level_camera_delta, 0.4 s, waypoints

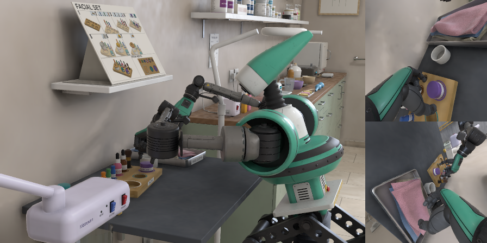R -14 436 2146, -37 89 27, -27 18 -95, 36, tips 15 21 124, 21 72 125, 4 73 125, -12 72 122, -27 75 109. L -127 489 1852, -16 98 -13, 60 0 -80, 44, tips 15 -6 124, 15 -87 125, 7 -44 74, -10 -40 66, -22 -39 60. Base. Camera 1343, 0 18 98, 100 -2 0

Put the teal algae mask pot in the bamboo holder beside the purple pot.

R500500500500500500501t500499500i500500500m500500500r500500500l500500500 L442460359494516508500t500500500i500500500m500500500r500500500l501499499 B500500500
